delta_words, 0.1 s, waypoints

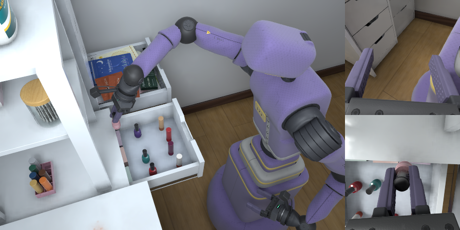R -202 808 609, -44 87 -23, -46 0 89, 15. L 287 1040 414, -77 22 60, 63 24 74, 68. Camera 1610, -1 80 61, 100 1 0

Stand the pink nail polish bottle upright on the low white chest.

R up 2 near 1 cw 1 close 15 L down 20 tipaway 0
